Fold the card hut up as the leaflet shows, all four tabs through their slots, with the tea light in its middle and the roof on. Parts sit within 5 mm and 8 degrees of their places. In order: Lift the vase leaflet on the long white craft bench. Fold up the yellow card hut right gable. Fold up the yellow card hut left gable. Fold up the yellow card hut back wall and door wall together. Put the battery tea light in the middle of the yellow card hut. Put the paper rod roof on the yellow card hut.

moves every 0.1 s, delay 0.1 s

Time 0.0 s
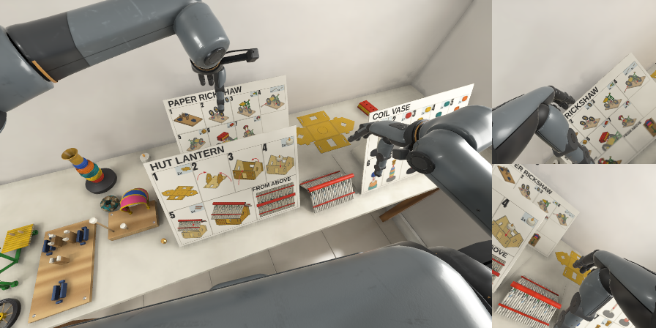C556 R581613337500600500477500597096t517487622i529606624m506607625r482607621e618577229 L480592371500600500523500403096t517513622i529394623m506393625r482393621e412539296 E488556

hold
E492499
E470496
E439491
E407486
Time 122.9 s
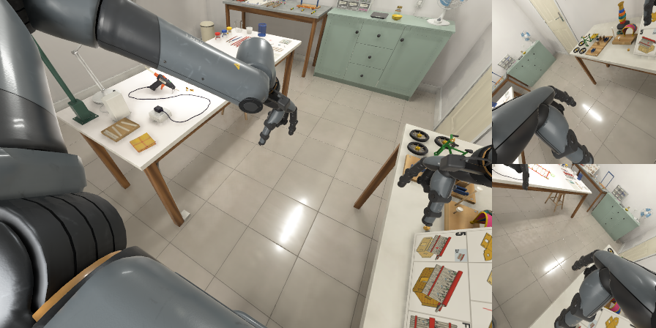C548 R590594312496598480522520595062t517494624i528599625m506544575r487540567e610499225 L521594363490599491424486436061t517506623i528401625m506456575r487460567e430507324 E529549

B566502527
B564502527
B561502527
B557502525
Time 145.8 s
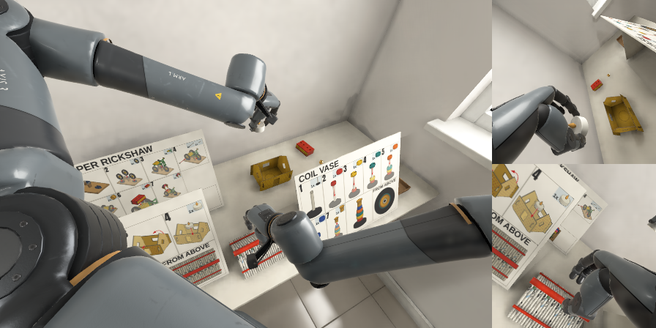C548 R507643312500600500455500589040t517519624i526575625m506575625r485575621e594547276 L510595377479596520432500427019t517479624i525432625m506455563r487458557e420523323 E529549

R501501500 Lt503489498i499509498r500499499
hold
hold
R498514499500499500500t500501500i500499500r500497500
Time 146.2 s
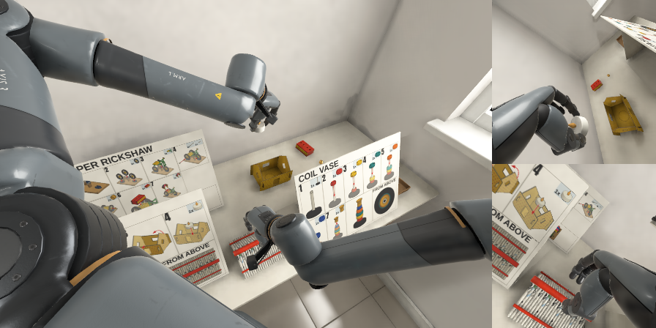C548 R507643312500600500455500590040t517519624i526575625m506575625r485575621e594547276 L510595377479596520432500427019t517479623i525432625m506455563r486457556e420523324 E529549

R497527499500498500500t501509498i500495499m500497499e494522503
R497532499t500502500i500498500m500498500e494525502
R498530499t501507499i500496499m500498499e495526500
R499522499t501516497i499491498m500495499e497519499
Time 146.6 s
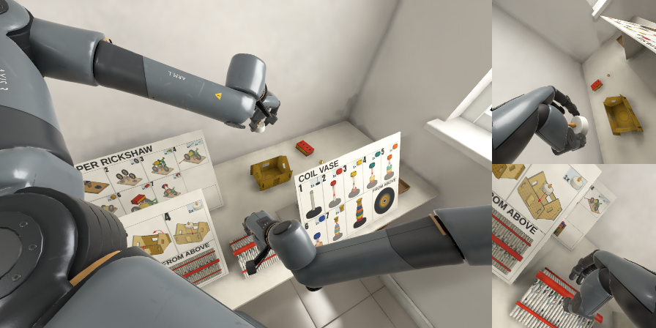C548 R506656312500600500454501589033t517523623i526572624m506573624r485572621e592557276 L510595377479596520432500427018t518479623i525432625m506455563r486457556e420523323 E529549

R500511500t500501500i500499500m500499500
Rt499494501i500503501m500500501
R500501499t499489502
hold
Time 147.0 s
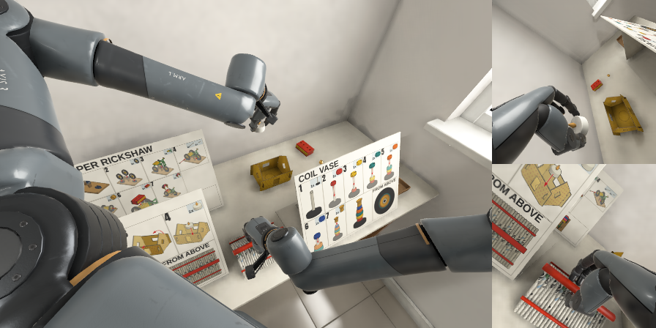C548 R506659312500600500454500589030t517525623i526570624m506572624r485572621e591560276 L510595377479596520432500427018t518479623i525432625m506455563r486457556e420523324 E529549

hold
Rt500503500i500497500m500497500r500497500
Rt500506500i500495500m500495500r500495500
Rm500495500r500495500 Lt501489498
Rt500505500i500495500m500495500r500495500
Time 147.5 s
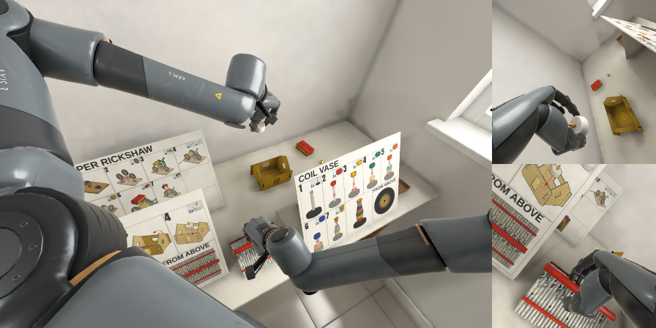C548 R506659312500600500454500589027t517525623i525568625m506569625r485569621e591560276 L510595377479596520432500427018t518479623i525432625m506455563r486457556e420523324 E529549

Rt500504500i500495500m500495500r500495500
Ri500495500m500495500r500495500
Rt500504500i500495500m500500499r500494500
Rt500504500i500495500m500502500r500494500
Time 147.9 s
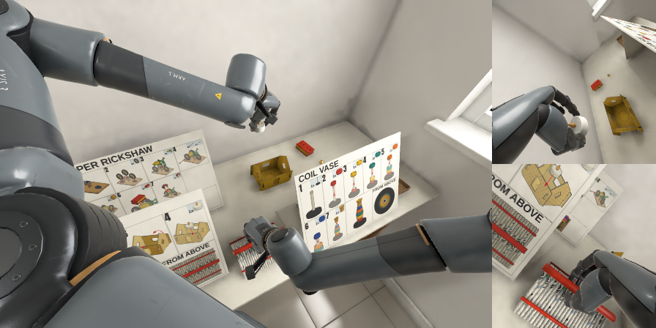C548 R506659312500600500454500589016t517530624i525562625m506563625r486562621e591560276 L510595377479596520432500427018t517478623i525432625m506455563r486457556e420523324 E529549

Rt500504500i500495500m500502500r501494500
Rt500502499i500498499m500499500r500499499
R500500500t501507497i500496498m500497499r500498499
Rt501509497r500498499
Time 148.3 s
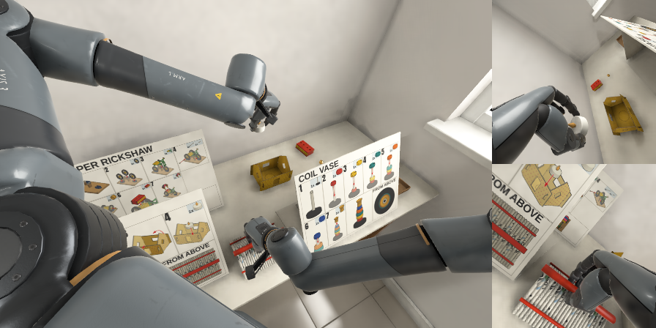C548 R506659312500600500454500589014t517532623i525560624m506563624r486559621e591560276 L510595377479596520432500427018t517478623i525432625m506455563r486457556e420523324 E529549

Rt501511497i500495498m500497499r500499500
Ri499494499m500497500r500498499
Rt501511497i499493498
R500498500t501512497i499492498r500497499 L501503501
R500486500t501513496m500498499r500498499 L507520506500503500500
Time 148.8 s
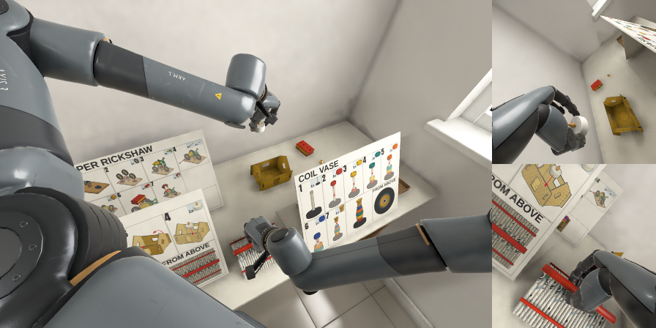C548 R506659312500600500454500589012t517533623i525560625m506562624r486559621e591560276 L510596377479596520432500427018t517478623i525432625m506455563r486457556e420523324 E529549

R500474500t502514496i499492497m500497499 L514538511500507500500
R500468501t501514496i499490497r500497499e504471501 L518547513500508500500
R500467501t502515495m500497499e502470501 L518548513500508500500
R500467500t502516495e500469500 L517548512501509500500
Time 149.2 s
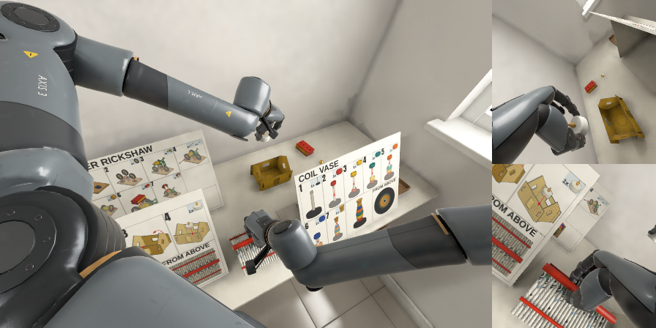C549 R506644312500600500454500589010t517534623i525560625m506561624r486560621e593549276 L518617383480596522424499436018t517478623i525432625m506455563r486457556e429530331 E529549

R500467499t502517494i499489496m500496498 L516548512501509499500
R499468499 L515548511500508499500
R499469500 L513547510500508499500e520529509
R500476501 L508537506501506499500
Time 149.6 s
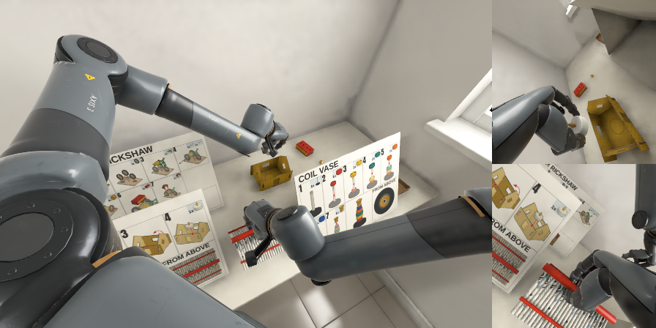C548 R506632312500600500454500589010t517534623i525560625m506561624r486559621e594537275 L524635388483596524417499444018t517478623i525432625m506455563r486457556e438542336 E529549

R500485500 L503524501501504499500
R500492499 L500511499
R500496499 L500504499
hold
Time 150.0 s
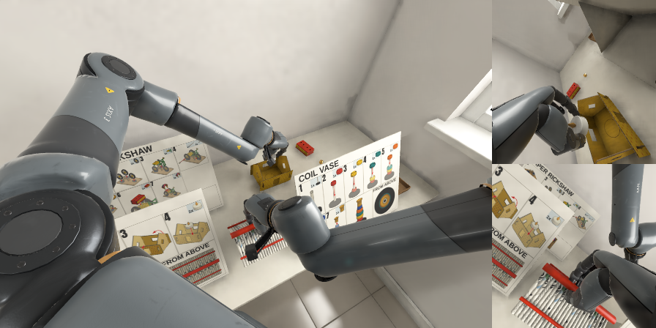C548 R506627312500600500454500589010t517534623i525560625m506561624r486559621e594533274 L524641388485596525415500447018t517478623i525432625m506455563r486457556e440547337 E529549

R500500500
hold
hold
L504516498
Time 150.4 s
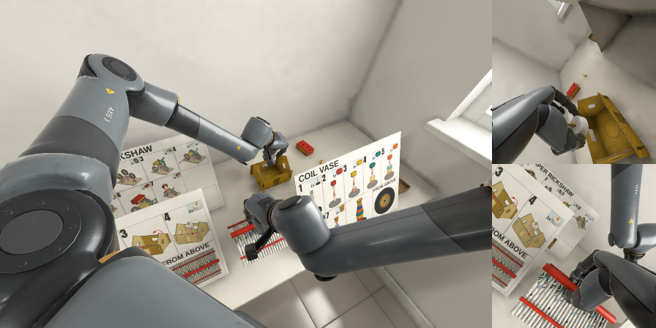C548 R506627312500600500454500589010t517534623i525560625m506561624r486559621e594533274 L524641388485596525415500447018t517478623i525432625m506455563r486457556e439547337 E529549

L508533496500500501500
L506541497
L502541500
L499542499e508532496
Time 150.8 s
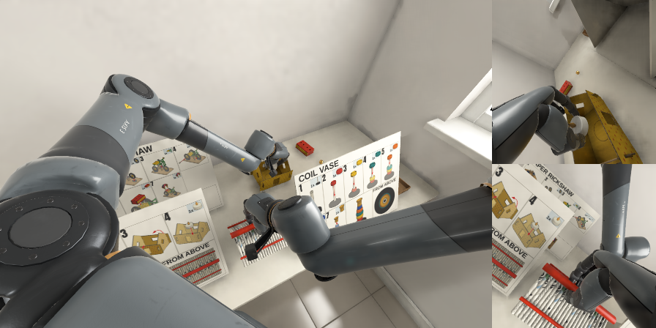C548 R506627312500600500454500589010t517534623i525560625m506561624r486559621e594533274 L526657387484596524415499447018t517478623i525432625m506455563r486457556e444559337 E529549

L499539499e509530495
L500526499e507521496
L500511499
L500502500
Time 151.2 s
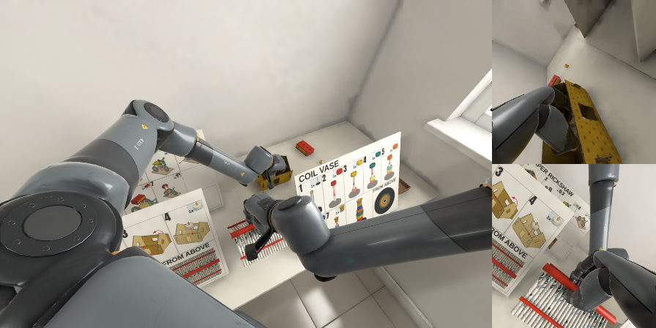C548 R506628312500600500454500589010t517534623i525560625m506561624r486559621e594533274 L527669387484596525415499447018t517478623i525432625m506455563r486457556e447568336 E529549

hold
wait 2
L499500500
L499501500
L499502499
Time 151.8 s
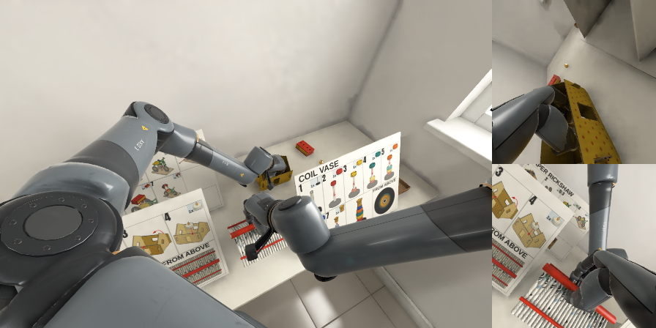C548 R506628312500600500454500589010t517534623i525560625m506561624r486559621e594533274 L526670387484596525415500447018t517478623i525432625m506455563r486457556e447569335 E529549

hold
L500501500
hold
hold
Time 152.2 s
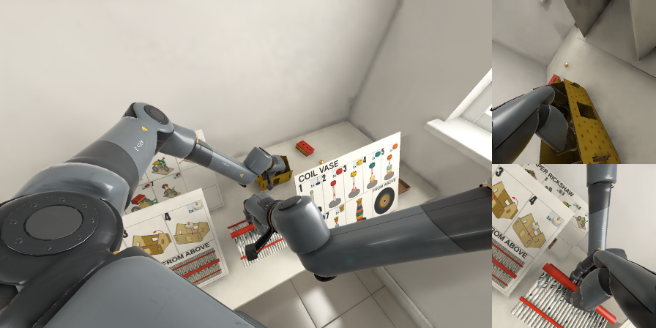C548 R506628312500600500454500589010t517534623i525560625m506561624r486559621e594533274 L526670387484596525415500447019t517479623i525432625m506455563r486457556e447569336 E529549

Lt502492498i499508498
Lt501497500i500503500
L500502500t500501500i500499500
Lt500501500
Lt500502500i500498500
Lt500502500i500497500
Lt500505500i501492500m500500502r500501502
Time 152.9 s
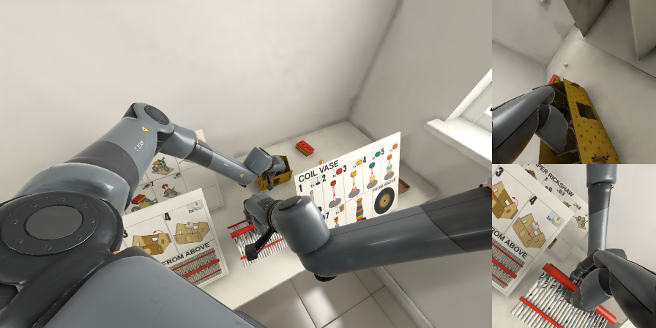C548 R506628312500600500454500589010t517534623i525560625m506561624r486559621e594533274 L526670387484596525415500447022t516481623i526431625m506455563r486457556e447569335 E529549

Lt500507500i501488500m500501506r500501505
Lt500504500i501488500m500500507
Li501490500m500500506r500501505
Lm500500506r500501505
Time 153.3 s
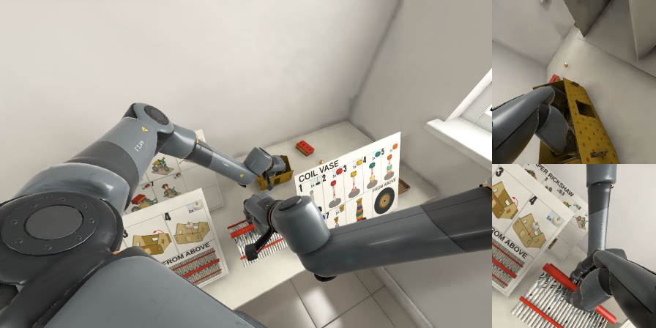C548 R506628312500600500454500589010t517534623i525560625m506561624r486559621e594533274 L526670387484596525415500447032t516486623i527420625m506455570r487458561e447569336 E529549

L500500500m500501505r500501505
Lr500501504
L501498500i500499500
L501495500t501499500i500501500
